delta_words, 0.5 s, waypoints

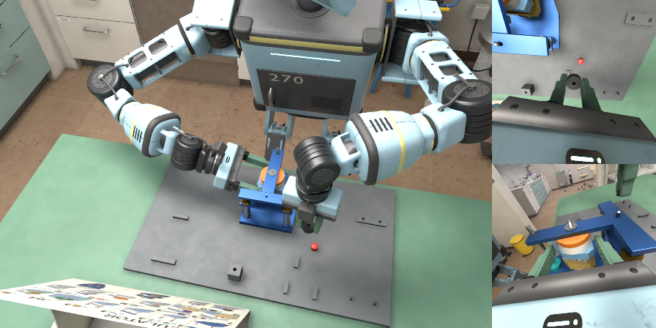R 11 854 657, 94 27 -22, -23 0 -97, 75. L 97 817 502, 0 100 -1, 92 0 -39, 27. Base. Camera 1843, -4 77 64, 100 5 0

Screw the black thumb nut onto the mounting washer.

R right 7 down 3 near 2 tipaway 0 close 17 L left 50 up 38 away 97 ccw 36 close 27 B500500500
